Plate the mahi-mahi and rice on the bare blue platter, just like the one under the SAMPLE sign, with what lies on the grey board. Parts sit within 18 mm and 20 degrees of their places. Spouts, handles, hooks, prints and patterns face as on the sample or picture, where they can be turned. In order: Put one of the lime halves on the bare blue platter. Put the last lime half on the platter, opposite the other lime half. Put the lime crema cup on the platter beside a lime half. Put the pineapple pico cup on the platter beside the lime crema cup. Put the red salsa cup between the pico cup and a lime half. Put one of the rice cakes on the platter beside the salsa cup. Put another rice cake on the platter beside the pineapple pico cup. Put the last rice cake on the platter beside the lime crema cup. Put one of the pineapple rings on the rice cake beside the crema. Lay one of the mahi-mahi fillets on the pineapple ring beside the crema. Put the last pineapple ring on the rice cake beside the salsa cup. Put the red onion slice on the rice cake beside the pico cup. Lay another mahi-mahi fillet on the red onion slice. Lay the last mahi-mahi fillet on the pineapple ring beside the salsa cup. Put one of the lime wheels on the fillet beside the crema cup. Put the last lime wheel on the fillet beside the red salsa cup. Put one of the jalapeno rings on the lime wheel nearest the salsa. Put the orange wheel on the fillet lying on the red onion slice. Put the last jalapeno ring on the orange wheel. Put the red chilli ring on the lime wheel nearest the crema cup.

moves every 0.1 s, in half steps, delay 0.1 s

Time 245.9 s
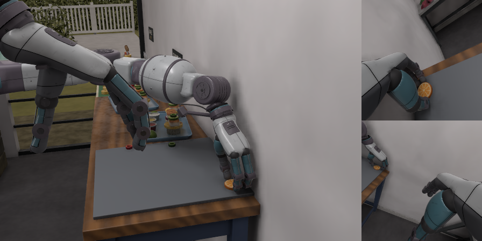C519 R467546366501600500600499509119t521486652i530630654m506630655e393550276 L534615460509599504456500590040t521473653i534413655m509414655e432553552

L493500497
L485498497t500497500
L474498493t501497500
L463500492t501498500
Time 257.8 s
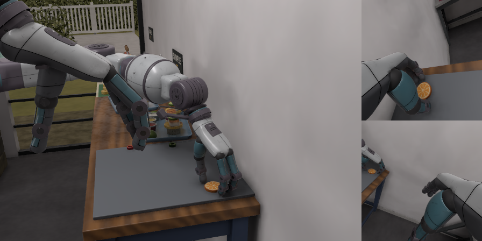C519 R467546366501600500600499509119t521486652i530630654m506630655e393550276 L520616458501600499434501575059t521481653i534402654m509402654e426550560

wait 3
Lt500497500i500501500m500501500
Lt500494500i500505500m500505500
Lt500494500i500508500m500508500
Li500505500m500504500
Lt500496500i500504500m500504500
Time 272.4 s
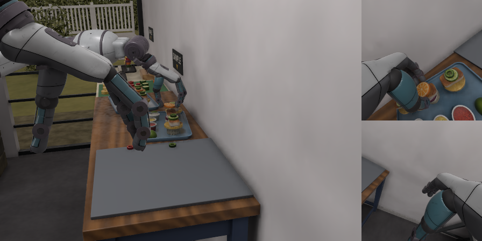C519 R467546366501600500600499509119t521486652i530630654m506630655e393550276 L485598590501600500400501491044t521474653i533410655m509409654e346542607

L498520500
L498520500
L500512500
L500506500t500499500m500501500
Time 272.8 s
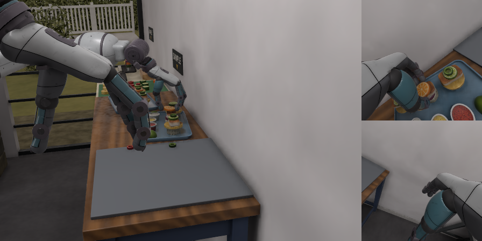C519 R467546366501600500600499509119t521486652i530630654m506630655e393550276 L485601590500600500400501491044t521474653i533410655m509409654e346543607

L500504500t500501500i500499500m500499500
hold
Lt500501500i500498500m500498500
Lt500502500i500498500
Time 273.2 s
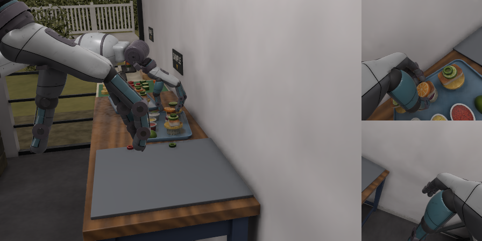C519 R467546366501600500600499509119t521486652i530630654m506630655e393550276 L485602590501600500400501491046t521475653i533409655m509409654e346543607

Lt500505500i500495500m500495500
Lt500505500i500495500
hold
hold
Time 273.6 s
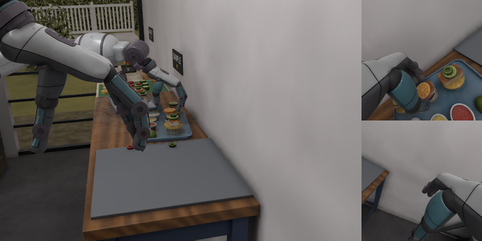C519 R467546366501600500600499509119t521486652i530630654m506630655e393550276 L485602590501600500400501491055t521479653i533404655m509404654e346543607

L500492500
L500480500
L501464496
L501452485
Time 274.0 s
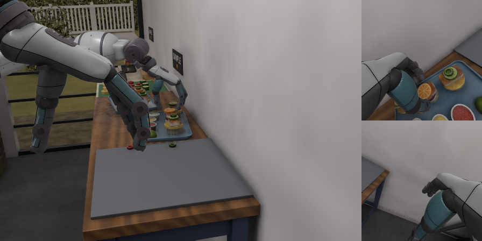C519 R467546366501600500600499509119t521486652i530630654m506630655e393550276 L485599590501600500400501491056t521480653i533403655m509403654e346543607

L504448462
L507450437t500497500i500502500m500502500
L510464414t500493500i500505500m500505500
L511478399t500494500i500506500e535478492
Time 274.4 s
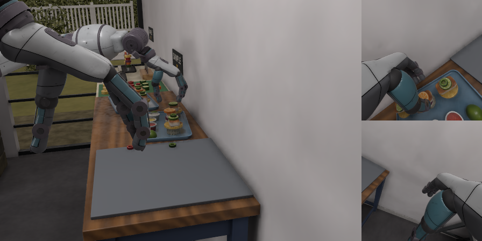C519 R467546366501600500600499509119t521486652i530630654m506630655e393550276 L486588580501600500400501491054t521479653i533404655m509404654e348541607

L509494394t500496500i500506500m500505500e541474489
L509498394t500497500i500505500m500505500e543476489
L507504394t500499500i500501500m500501500e550480485
L509506394500498500500t500499500i500501500e552480485
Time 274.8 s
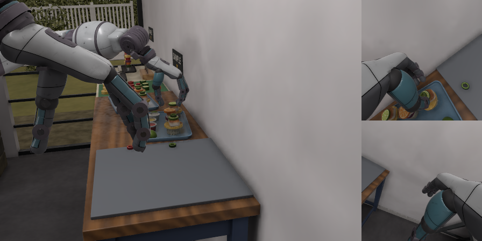C519 R467546366501600500600499509119t521486652i530630654m506630655e393550276 L488587558501600500400501491041t521473653i533412655m509411654e356536605

L509524400t500499500m500501500e555484482
L510542406i500502500e555492482
L506564427i500501500m500501500e544502486
L503576448m500501500e538512488
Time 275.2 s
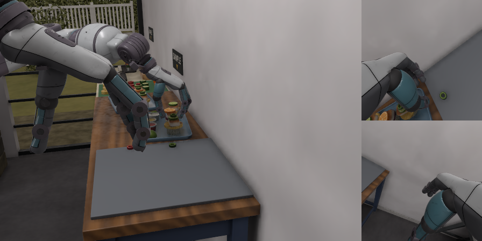C519 R467547366501600500600499509119t521486652i530630654m506630655e393550276 L490593537500600501401500490039t521472653i533413655m509412654e368533601

L502574473e525514492
L501562487
L499546496
L498530498
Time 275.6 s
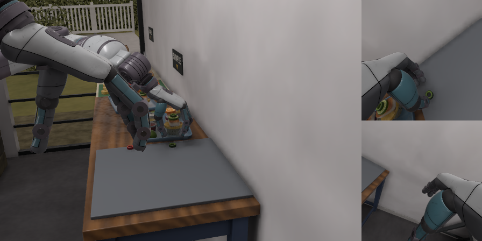C519 R467547366501600500600499509119t521486652i530630654m506630655e393550276 L490608531500600501401500490039t521472653i533413655m509412654e374535599

L498516500
hold
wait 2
L502502500
L502506500
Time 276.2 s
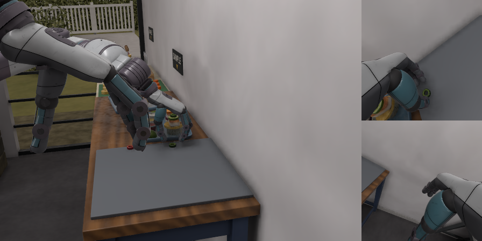C519 R467546366501600500600499509119t521486652i530630654m506630655e393550276 L490611531500600501401500490039t521472653i533413655m509412654e374537599

L502508502
L502510502
L502510502
L500510500
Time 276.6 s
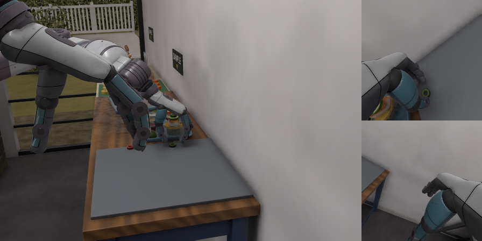C519 R467546366501600500600499509119t521486652i530630654m506630655e393550276 L490612531500600500401500490039t521472653i533413655m509412654e375538599

L500510500
L500510500
L500510500
L500508500
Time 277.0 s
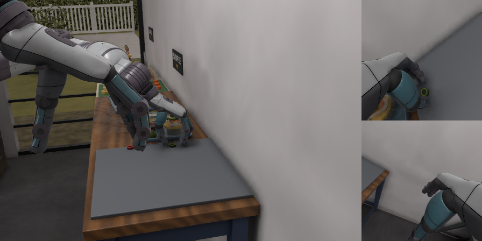C519 R467546366501600500600499509119t521486652i530630654m506630655e393550276 L491615531500600501401500490039t521472653i533413655m509412654e375539599

L500508500
L500506500
L500500500
hold
hold
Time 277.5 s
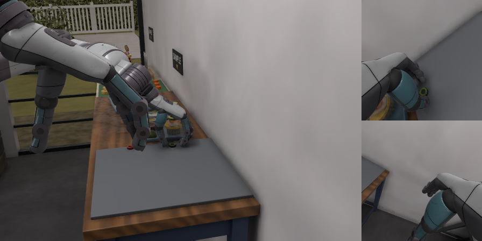C519 R467546366501600500600499509119t521486652i530630654m506630655e393550276 L491615531500600500401501490039t521472653i533413655m509412654e375539599

hold
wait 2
Lt500498500i500503500m500502500
Lt500495500i500506500m500505500
hold
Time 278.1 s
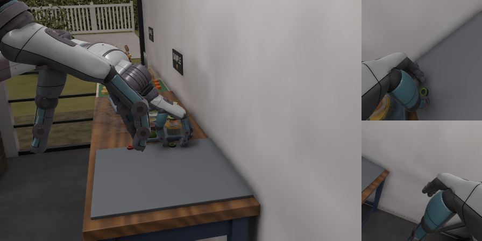C519 R467546366501600500600499509119t521486652i530630654m506630655e393550276 L491615531500600500401500490036t521471653i533414655m509414654e375539599

Lt500495500i500506500m500505500
Lt500496500i500506500m500505500
Lt500496500i500506500m500505500
Lt500496500i500506500m500505500
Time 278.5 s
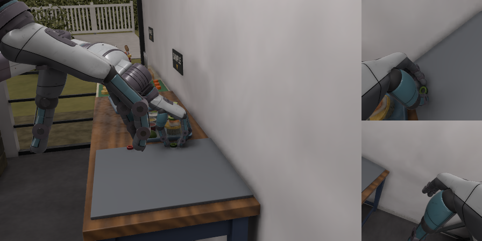C519 R467546366501600500600499509119t521486652i530630654m506630655e393550276 L491615531500600500401500490023t522465653i533422655m509420654e375539599

Lt500496500i500506500m500505500
Lt500501500i500501499m500505500
Lm500505500
Lt500494499i500504499m500500499
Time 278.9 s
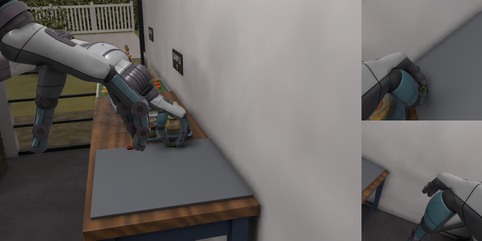C519 R467546366501600500600499509119t521486652i530630654m506630655e393550276 L491615531500600500401500490019t521465654i534426655m509426655e375539599

hold
L500498500t500494499
L500492500
L500484500
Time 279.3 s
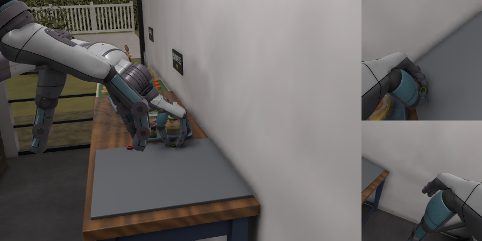C519 R467546366501600500600499509119t521486652i530630654m506630655e393550276 L491615531500600501401500490016t521463653i534427655m509425654e375539599

L500472500i499503499m500501500
L500464500
L500460500t500501501i500499501m500499501
L500468500t500498501i500502501m500502501
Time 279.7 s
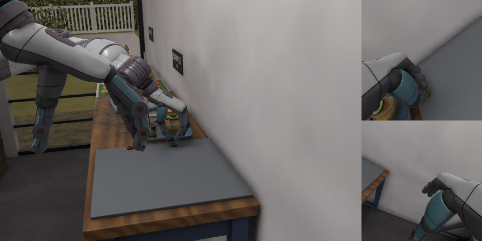C519 R467546366501600500600499509119t521486652i530630654m506630655e393550276 L491609531500600500401500490011t521459653i533430654m509426654e374538599

L500482500t500496500i500504500m500504500
Lt500494500i500506500m500505500
Lt500494500m500505500
Lt499500500i500495500m500499500
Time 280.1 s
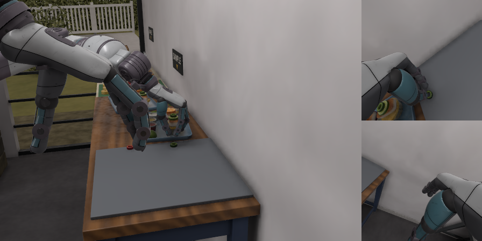C519 R467546366501600500600499509119t521486652i530630654m506630655e393550276 L490606531500600500401500490003t522455653i534434655m509429655e374537599

L498508500t500505500i501487501m500494500
L496516501t500510500i500488500m500490500
L496524501t500511500i500488499m500489500
L498526500t500511500i500490499m500489500
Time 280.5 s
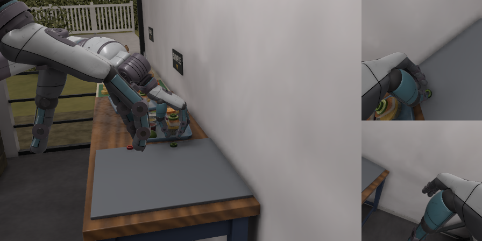C519 R467546366501600500600499509119t521486652i530630654m506630655e393550276 L490608531500600501401500490017t521461653i534423655m509423654e374537600

L500518500t500509500i500491500m500492500
Lm500495500
hold
hold
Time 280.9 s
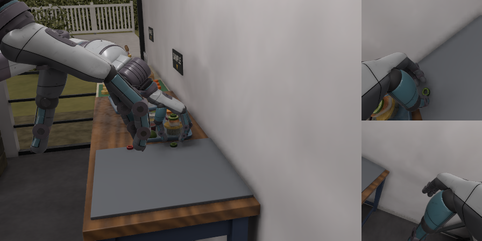C519 R467546366501600500600499509119t521486652i530630654m506630655e393550276 L490611531500600500401500490037t521471653i534413655m509413654e374539600

hold
L502504502
L505508503
L507510503
L507510503
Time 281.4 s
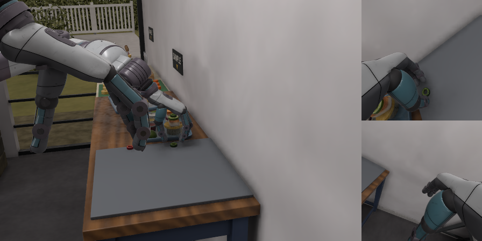C519 R467546366501600500600499509119t521486652i530630654m506630655e393550276 L490611532500600500401500490038t521471653i534413655m509412654e374539600

L504510501500500498500
L502510502
L500510500
L500510500
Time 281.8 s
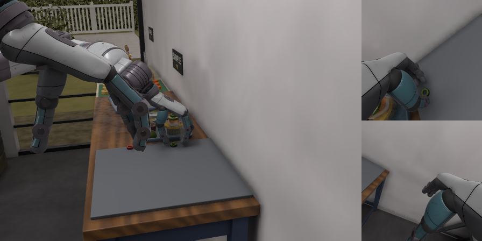C519 R467546366501600500600499509119t521486652i530630654m506630655e393550276 L491614532501600500401501490038t521471653i534413655m509412654e375540599

L500510500
L500510500
L500508500
L500500500
